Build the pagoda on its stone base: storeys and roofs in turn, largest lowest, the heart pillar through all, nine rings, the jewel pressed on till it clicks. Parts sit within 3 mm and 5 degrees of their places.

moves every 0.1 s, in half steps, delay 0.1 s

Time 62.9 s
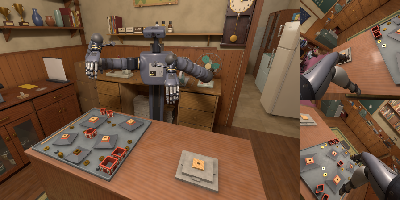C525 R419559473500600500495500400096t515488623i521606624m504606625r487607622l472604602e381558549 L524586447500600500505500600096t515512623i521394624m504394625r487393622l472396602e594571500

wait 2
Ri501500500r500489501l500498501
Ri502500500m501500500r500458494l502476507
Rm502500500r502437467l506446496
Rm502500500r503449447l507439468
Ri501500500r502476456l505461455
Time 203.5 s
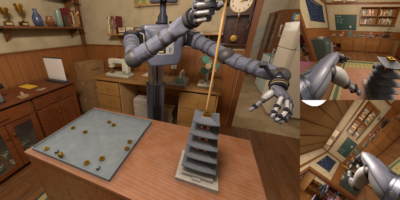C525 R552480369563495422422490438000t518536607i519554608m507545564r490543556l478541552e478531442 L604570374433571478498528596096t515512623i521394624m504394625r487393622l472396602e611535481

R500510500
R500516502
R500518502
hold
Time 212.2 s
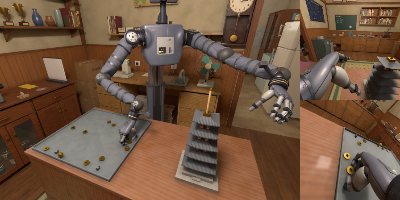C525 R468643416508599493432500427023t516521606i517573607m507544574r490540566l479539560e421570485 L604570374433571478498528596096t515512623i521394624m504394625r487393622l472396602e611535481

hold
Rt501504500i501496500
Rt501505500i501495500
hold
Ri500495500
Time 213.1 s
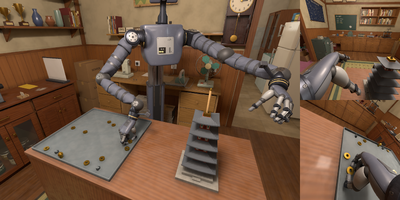C525 R468643416508599493432500427013t517526606i518564608m507544574r490540566l479539560e421570485 L604570374433571478498528596096t515512623i521394624m504394625r487393622l472396602e611535481

Rt500503499i500497499m500500498r500500497l500501498
Ri500497498m500500497l501500497
R500498500t501505499i501495498m500500497r500500497l501501497
R500482500m500500497r500500497l501501497
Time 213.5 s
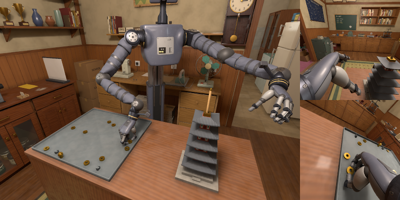C525 R468643417508599493432500427011t517527606i518564607m507544571r490540563l479539557e421570485 L604570374433571478498528596096t515512623i521394624m504394625r487393622l472396602e611535481

R500460498m500500497r500500497
R504438498500498500500m500500497r500500497l500500498
R510422496502494500500m500500497r500500497l500500498e480472484
R518404488500490500500e482466476
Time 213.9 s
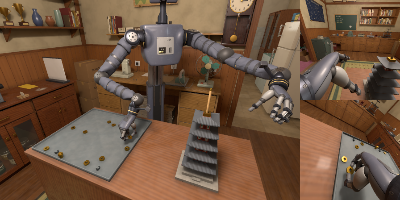C525 R470628416508599494434500425011t518528607i518564608m507544567r490540559l479540554e417566484 L604570374433571478498528596096t515512623i521394624m504394625r487393622l472396602e611535481

R528394484500486500500m500500497r500501497l500501498
R538390478500484500500
R546390472500484500500m500500497l500501498
R556394468502482500500
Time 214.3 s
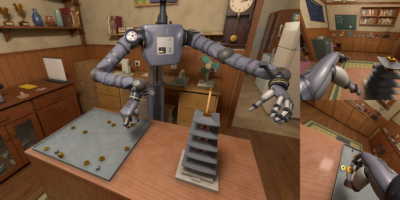C525 R477607411509599494442500418011t518528607i518564608m507544564r490541557l478541552e418561476 L604570374433571478498528596096t515512623i521394624m504394625r487393622l472396602e611534481

R564400464502482500500m500501498r499501499l500501499e540482442
R568404462500484500500e550480438
R572408460500484500500e560480438
R576412459500482500500e568476438
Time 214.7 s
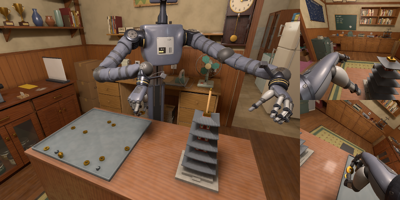C525 R495583402509600496455501411011t518528607i518564608m507545562r490542556l478542551e430556463 L604570374433571478498528596096t515512623i521394624m504394625r487393622l472396602e611535481

R580414457500482500500e572470440
R582418455500484500500e576466443
R584422453498484500500e580462449
R586426453498482498500e582456455
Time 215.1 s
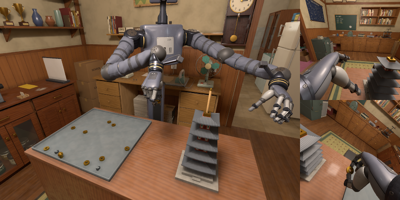C525 R511567393509600497466501406011t518528607i518564608m507545562r490542556l478542551e447549450 L604570374433571478498528596096t515512623i521394624m504394625r487393622l472396602e611535481

R588430451500482498500e584448459
R590434451500484500500
R592436451498484500500
R590442451498484500500
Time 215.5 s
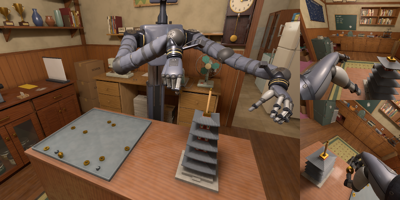C525 R531552382509600499479501402011t518528607i518564608m507545562r490542556l478542551e467536443 L604570374433571478498528596096t515512623i521394624m504394625r487393622l472396602e611535481

R586450453498486498500
R574462459498488498500
R560474466498492498500
R540492476
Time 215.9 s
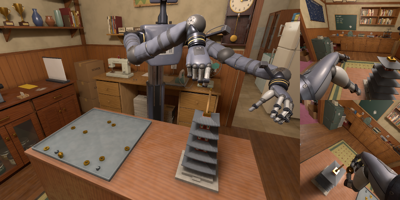C525 R548543373510600500488501401011t518528607i518564608m507545562r490542556l478542551e485524442 L604570374433571478498528596096t515512623i521394624m504394625r487393622l472396602e611535481

R522506484498500500500
R508510492
R502504498
hold
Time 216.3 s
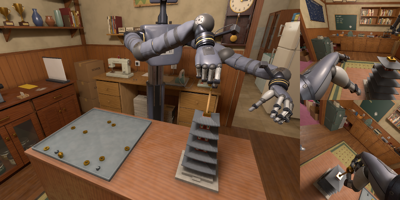C525 R552544371510600500488501401011t518528607i518564608m507545562r490542556l478542551e489523443 L604570374433571478498528596096t515512623i521394624m504394625r487393622l472396602e611535481

hold
R498506500
R498514498
R498522498500500494500
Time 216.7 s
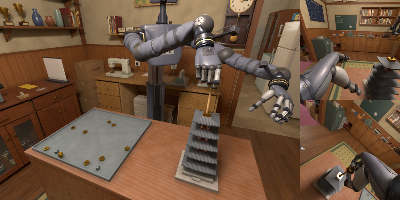C525 R552546371510599499488500401011t518528607i518564608m507545562r490542556l478542551e489524443 L604570374433571478498528596096t515512623i521394624m504394625r487393622l472396602e611535481

R498528500500500488500
R496536500498500486500
R496542500498500486500
R498550502498500482500e468544504
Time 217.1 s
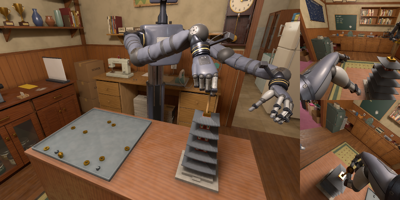C525 R551553371519598499488501401011t518528607i518564608m507545562r490542556l478542551e484532443 L604570374433571478498528596096t515512623i521394624m504394625r487393622l472396602e611535481

R500552500498500482500t499503498r500501499e468544508
R498550500498500484500e474542510
R498542500498500486500e478536510
R500536500
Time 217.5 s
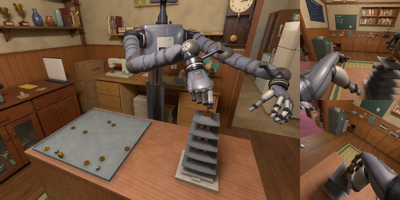C525 R552564371532595497488501401011t517528606i518564608m507545562r490543556l478542551e478541445 L604570374433571478498528596096t515512623i521394624m504394625r487393622l472396602e611534481

R500528500
R500522502
R500514502
R500506500
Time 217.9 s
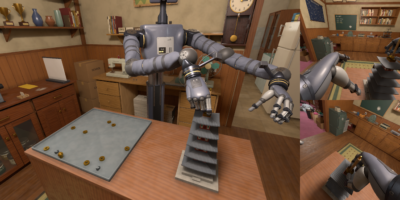C525 R552569371532595497488501401011t517528606i518564608m507545562r490543556l478542551e477543446 L604570374433571478498528596096t515512623i521394624m504394625r487393622l472396602e611534481

R500502500
hold
hold
hold
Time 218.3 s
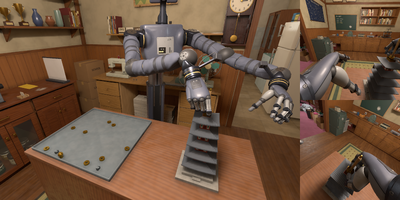C525 R552569371532595497488501401011t517529606i518564608m507545562r490543556l478542551e477543446 L604570374433571478498528596096t515512623i521394624m504394625r487393622l472396602e611534481

R502502502
hold
hold
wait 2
Rt500502499i501496499
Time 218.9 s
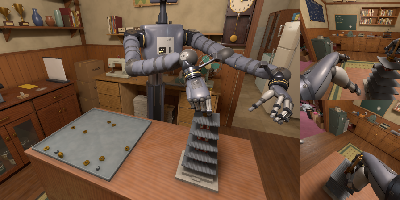C525 R552569371532595497488501401011t517529606i518564608m507545562r490543556l478542551e477544446 L604570374433571478498528596096t515512623i521394624m504394625r487393622l472396602e611534480

Rt500501500i500498500
Rt500499500i500501500
Rt500497500i500502500
Rt500496500i500503500
Rt499495500i499504500
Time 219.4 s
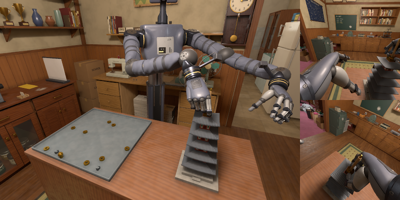C525 R552569371532595497488501401015t517526606i518566608m507545562r490543556l478542551e477544446 L604570374433571478498528596096t515512623i521394624m504394625r487393622l472396602e611534481

Rt499494500i498508500m500499505r500500503l501498503
Rt499496500i498508500m500498507r500499503l500499503
Rt500498500i499507500m500499508r500498507l500499504
Ri500502500m499500506r500499503l500499502
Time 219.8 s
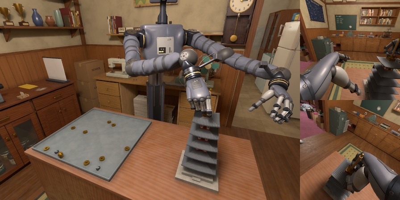C525 R552569371532595497488501401023t516520606i516575607m507543569r490541559l478541554e477544446 L604570374433571478498528596096t515512623i521394624m504394625r487393622l472396602e611534481

R498496500i500499500m499500505l501498504
R490486504i500498500r500500502
R476478510m500500502l501499504
R452490520500502500500l501500502
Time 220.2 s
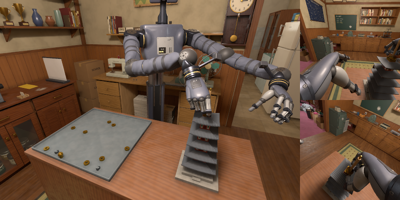C525 R550567372532595497488501401023t516520606i516574607m506543574r490541563l479539558e475544446 L604570374433571478498528596096t515512623i521394624m504394625r487393622l472396602e611534480

R430508528502504502500r500500502
R410522533502506506500r500500502
R398532539502508508500e406530523
R394542541502508508500e402528531
